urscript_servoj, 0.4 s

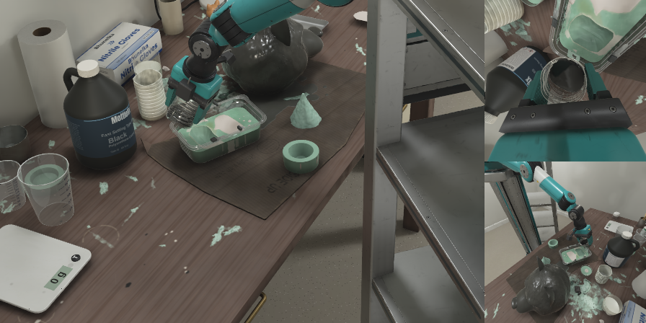R joints -54 98 32 1 27 -84, 632 446 133, 24 32 -92, -63 -67 -40, 61. Torso joints 920. Camera -781 603 1098, 77 -14 -62, -24 -97 -8
servoj([-0.9397, 1.7063, 0.5603, 0.0103, 0.4666, -1.4603])
rq_move(90)
set_torso([0.920])

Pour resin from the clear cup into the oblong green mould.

servoj([-0.9054, 1.6583, 0.6926, -0.0852, 0.3258, -1.4239])
rq_move(96)
